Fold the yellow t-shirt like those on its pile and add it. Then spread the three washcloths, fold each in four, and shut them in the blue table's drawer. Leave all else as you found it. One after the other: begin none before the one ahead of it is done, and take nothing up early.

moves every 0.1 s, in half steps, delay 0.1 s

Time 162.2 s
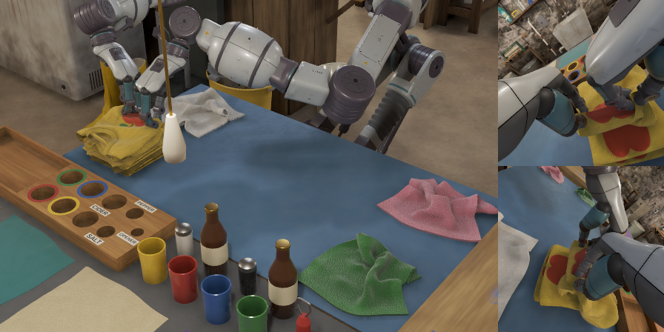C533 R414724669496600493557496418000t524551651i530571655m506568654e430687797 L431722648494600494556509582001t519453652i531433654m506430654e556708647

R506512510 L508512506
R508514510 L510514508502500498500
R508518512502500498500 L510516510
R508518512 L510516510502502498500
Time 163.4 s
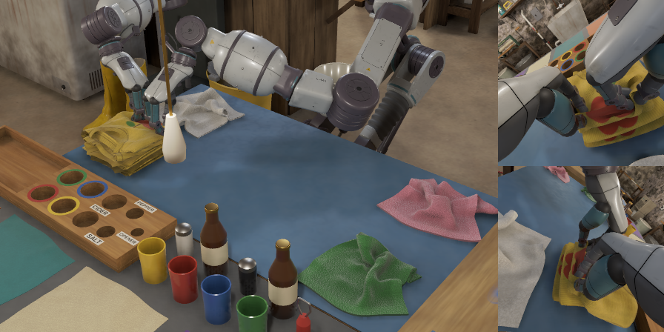C533 R419732674500600497557498418000t524551651i530571655m506567653e429692802 L436731654498600497557504582001t520452652i531432654m506430653e559714648

Re500506504 L502518504
hold
hold
hold
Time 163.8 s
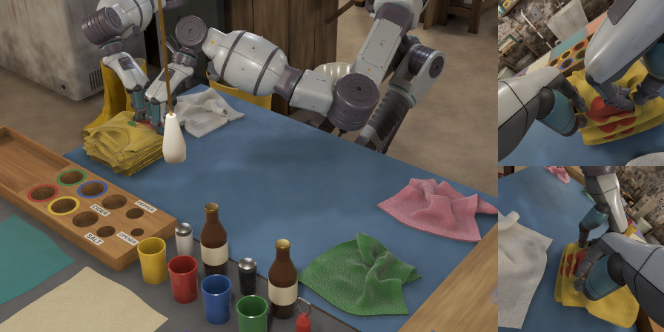C533 R419733675501600498557498418000t524551651i530571655m506567653e429692802 L437731654498600497556503582000t520452652i531433654m506431653e558714648

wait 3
R496508500 L498504500
R496496500 L496492500e496488498
R496492502 L498490502502502498500
R498492504 L500488504502502498500
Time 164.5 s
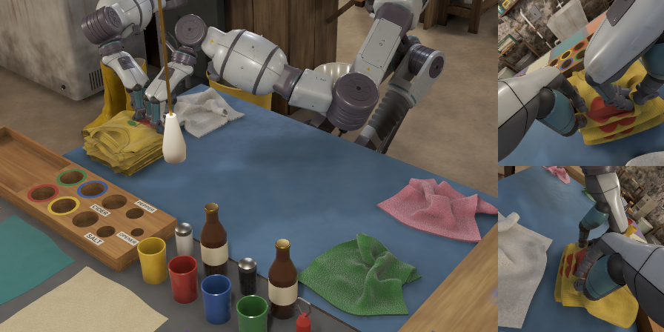C533 R419732675501600498557498418000t524551651i530571655m506567653e429692802 L437730654499600498557502582000t520452652i531433654m506431653e558713648

R502494508 L502492506
R504496510502502498500 L504496508502502500500
R504500512 L506500510
R506502514500502500500 L506500510
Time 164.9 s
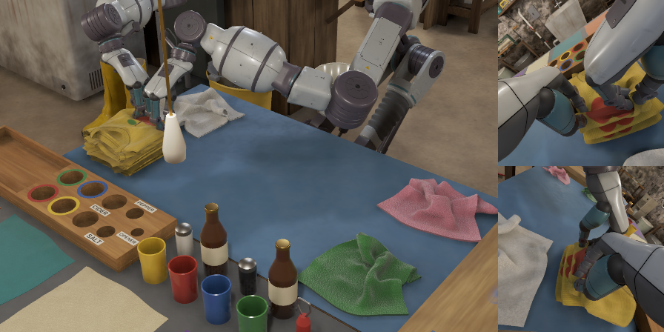C533 R419730676502600499557498418000t524551651i530571655m506567653e428691803 L437728656499600499558501582000t520452652i531433654m506431653e558713647

R506502512 L506500510500502500500
R506502510 L504502508
R504504506 L504506502
R500508504 L502508500
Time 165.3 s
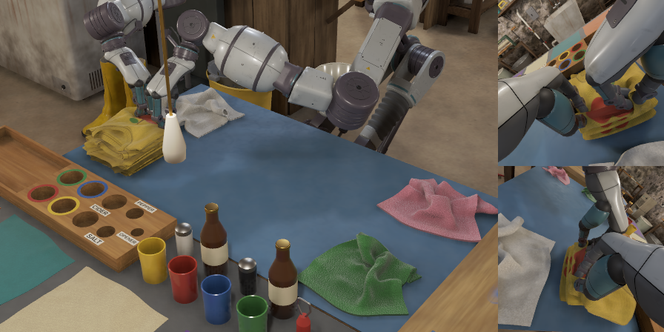C533 R421730678502600499556498417000t524551651i530571655m506567653e428692806 L438728658499600499559501581000t520452652i531433654m506431653e558713647

hold
hold
hold
hold
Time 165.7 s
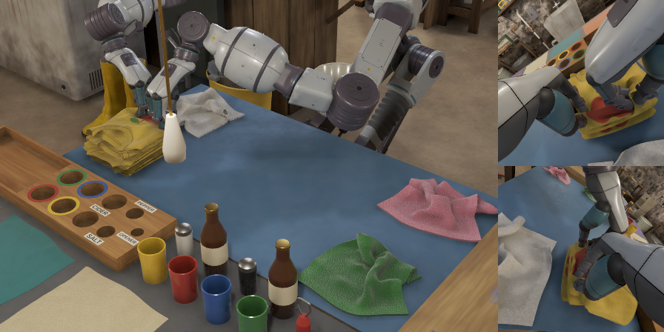C533 R421731679502600499556498417000t524551651i530571655m506567653e428692806 L438729658499600499558501581000t520452652i531433654m506431653e559713647

R498502502t500518493i500483494m501494498 L502502500t504483494i498513495m500505498
R498502504t499508497i500491496m500499499 L502502502502500498500t504485495i498511496
R496502506t498495501i500500499m500504500 L502500504t503489497i499508497m500503499
R496502508t498494502i499501500m500504501 L502500504t503498500i500501499m500499500
R496502506t497489502i499504500m500507501 L504502502t502505501i500494500m500495501
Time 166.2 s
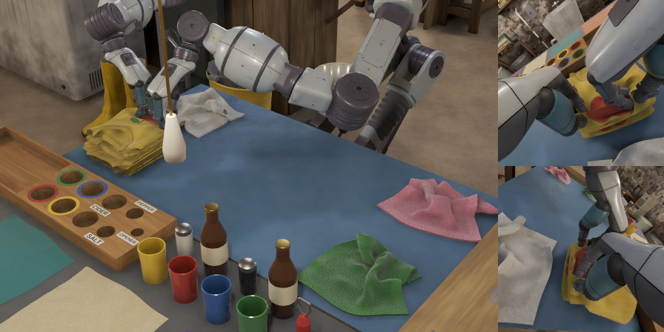C533 R420731679502600499556498417004t523547652i530572655m506571654e427693807 L439729659500600500558500581002t520453652i530432654m506430654e558714648

R496500506i500502500m500504500 L504502502t502504501i500496501m500497501
R498500504t499493500i500505500m500506500e498492504 L502500502t501507501i500492501m500494501
R498502504t500499500i500501500m500503500 L502500504i500495501m500497501
R498502504t501498500i500504500m500505500 L502500504t500505500i500492500m500493500
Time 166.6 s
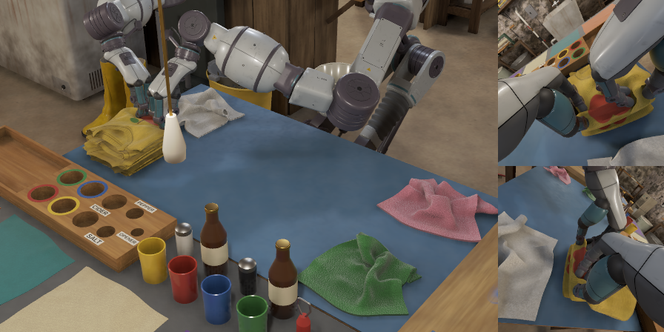C533 R420731680502600499556498417018t521539653i530577655m506578654e427691808 L439729659500600500558500581015t522460653i530424655m506424655e559714647

R498502504 L502502504t499500500i500496500m500497500
R496500504t500496500i500506499m501506500 L502502504t499503500i499494500m500494500
R496502504t500498500i500503499m501503500 Lt500502500
R498502504t500496500i500506499m500505500 L502500502t500505500i500494500m500493500
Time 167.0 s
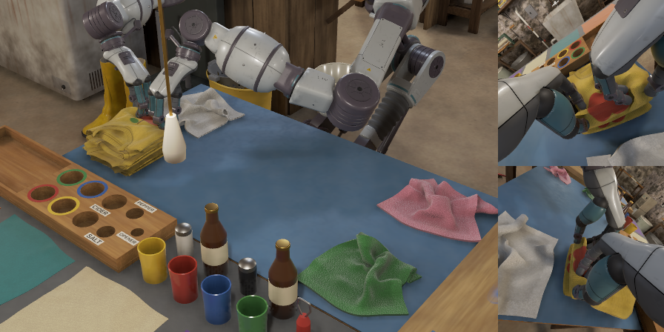C533 R419731681502600499556498417025t521536653i530582654m506583654e427692809 L440729660500600500558500581023t521462653i529418655m506419655e559714647

R498502504m500503500 L502500502t500502500i500497500m500497500
R496500504t500494500i499507500m500506500 L502502504t500504500i500495499m500495500
R496500504t500497500i499504501m500504500 L502502504i500497499
R498500504t500494500i500506501m500506500 L502502502t500505500i500495500m500495500
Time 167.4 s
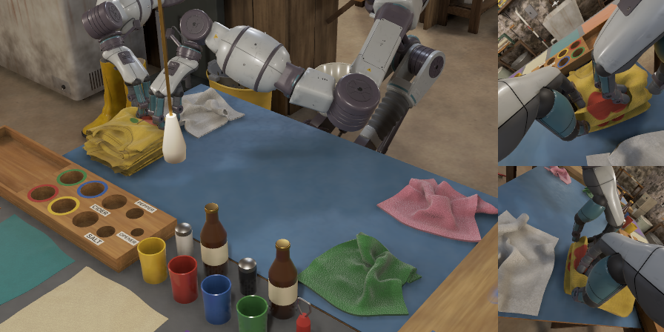C533 R418731682502600499556498417036t521532653i529589654m506588654e427692809 L440729661500600500558500581032t521466653i529414654m506414654e559714648

R498502504t500494500i500506500m500507500 L502500502
R498502504i500506500 L502500502i500500501
Ri501500500 Lm501499500
Ri500497501m500500501 Li501502500
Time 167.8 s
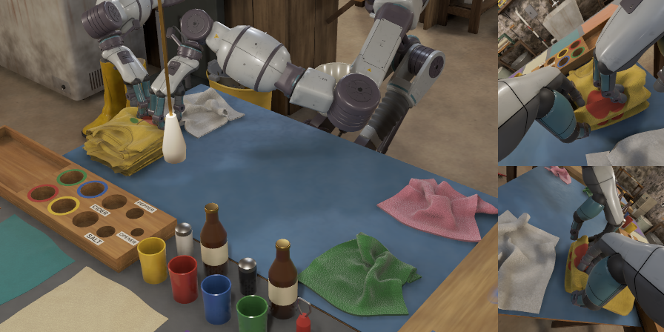C533 R418732683502600499556498417048t521526653i530594654m506595654e427692810 L441729661500600500558500581038t521470653i529412655m506411654e559714647

Li501502500m500501500
Ri500497500m499498500 Lm500501500
R500496500m499498500 L500498500t500501500
R500486500m500497500 L500486500
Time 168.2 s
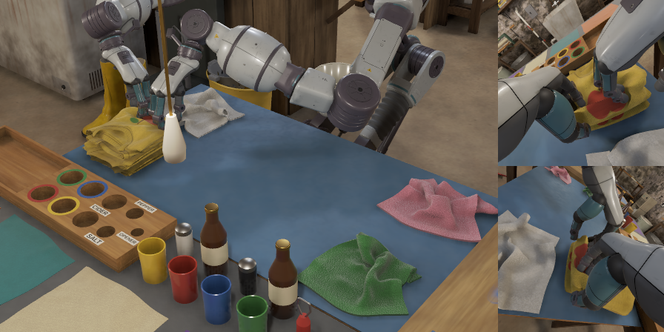C533 R418731683502600499556498417045t521526653i530590655m505593655e427692810 L441729661500600500558500581037t521470653i530413655m506412654e559714647

R500474500 L500474500t500502500i500499500
R500462500 L500462500e492476494
R500454500500504500500 L500454500500502500500
R498452500500510500500e496470508 L502452498500506500500
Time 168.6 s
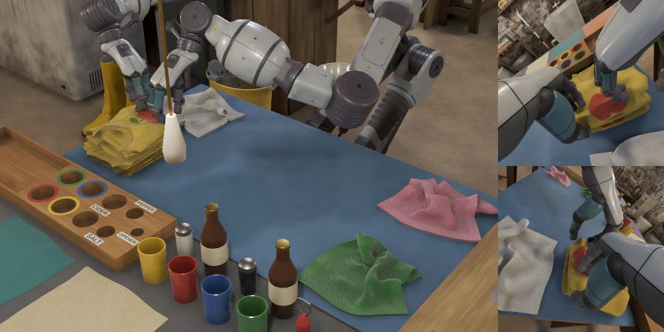C533 R418725683502600499556498417044t521526653i530590655m506591655e426690810 L441723661500600500559500581039t521472653i530413655m506412654e558712647

R496452504500516500500 L504454494500508500500
R494454508500520500500 L508456488500510500500
R494454510500522500500 L512460484500512500500
R490456514502524500500 L519460476500512500500
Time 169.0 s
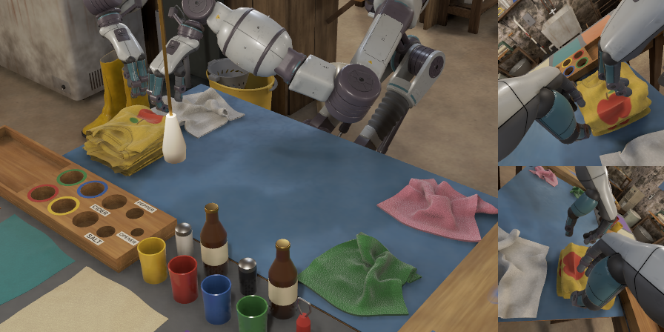C533 R417714684501600499543499410044t521526653i530590655m506591655e425683814 L442712659500600500565500576039t521472653i530412655m506412654e559706645

R486458516502524500500 L523460470500512500500
R484458520500522500500 L525462467500510500500
R481460524500522500500e495472534 L529466463500510500500
R477462528500522500500 L533466457500512500500e540480479
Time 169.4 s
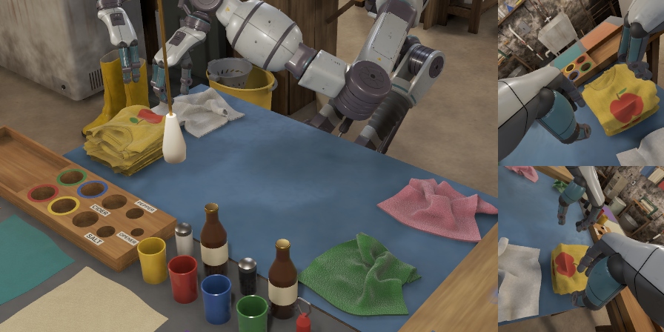C533 R413705688501600500526499404044t521526653i530590655m506591655e424677820 L448704652500600500571501570039t521472653i530412655m506412654e565702641

R477466528500522502500 L535468453500512500500e544480479
R477468528500520502500 L535472453502510500500e544484481
R479474526500518500500 L533482459502508500500
R480482522502514500500 L527488465500506500500
